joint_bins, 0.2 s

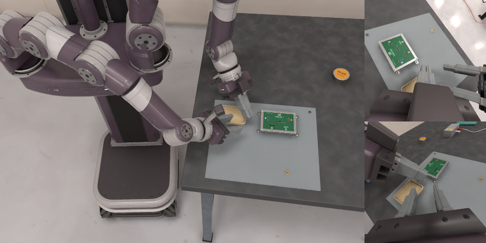R joints -62 71 17 49 86 48 53, 208 432 74, -45 72 -53, 84 54 2, 40. L joints 94 10 61 113 -57 -46 4, 173 478 78, 57 37 -73, 64 -76 11, 0. Torso joints 720. Camera 809 336 999, -55 -6 -83, 0 100 -6

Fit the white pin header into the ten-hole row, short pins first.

139 116 133 138 123 135 123 109 118 121 136 128 160 126 125 0 128
